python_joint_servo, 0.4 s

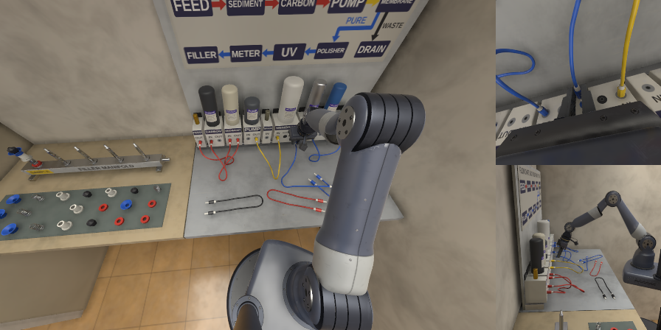R joints -17 46 75 6 39 -15, 622 189 83, 31 17 -94, -47 88 0, 13. Torso joints 503. Base. Head 23 54. Camera 8 183 678, 54 23 -81, 39 -92 0
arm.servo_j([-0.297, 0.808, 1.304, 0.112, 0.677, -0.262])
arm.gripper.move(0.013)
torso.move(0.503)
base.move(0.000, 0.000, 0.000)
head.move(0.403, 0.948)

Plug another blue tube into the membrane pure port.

arm.servo_j([-0.301, 0.837, 1.247, 0.105, 0.706, -0.251])
arm.gripper.move(0.000)
head.move(0.400, 0.946)
